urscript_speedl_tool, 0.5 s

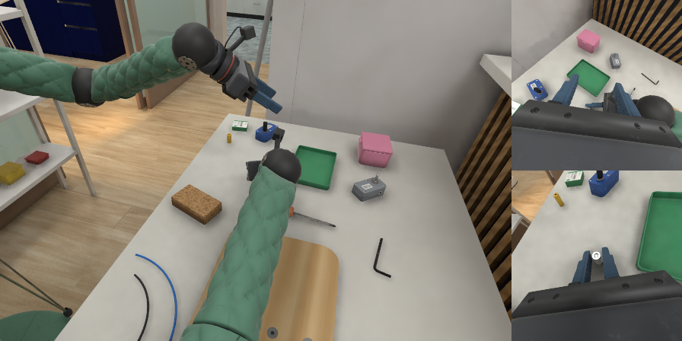R 41 513 664, -12 61 78, 99 0 15, 20. L 51 304 662, 80 58 14, 14 5 -99, 64. Camera 535, 2 61 79, 100 -4 0

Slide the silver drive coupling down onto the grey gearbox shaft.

speedl(in_tool([0.008, 0.014, -0.015, 0.01, 0.00, 0.00]), a=5) # right
rq_move(255) # right
speedl(in_tool([0.010, -0.005, -0.008, 0.02, 0.01, -0.02]), a=5) # left
rq_move(106) # left
